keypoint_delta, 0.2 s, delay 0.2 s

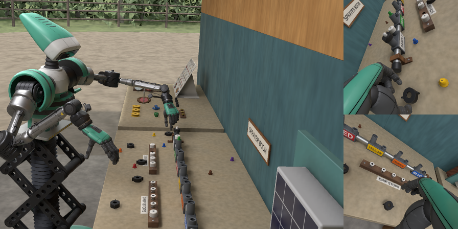R -242 603 1439, 0 100 0, 98 0 -18, 96, tips 15 -12 123, 21 106 124, 4 106 125, -13 107 122, -28 104 102. L 14 731 2251, 0 100 0, -42 0 91, 30, tips 15 -16 124, 15 -78 126, 7 -43 74, -10 -41 66, -21 -39 59. Base. Camera 1632, 1 28 96, 100 -4 0

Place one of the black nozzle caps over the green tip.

R500500500 L502508498498501504502501496t500500500i500500500m500500499r500500500l501500499
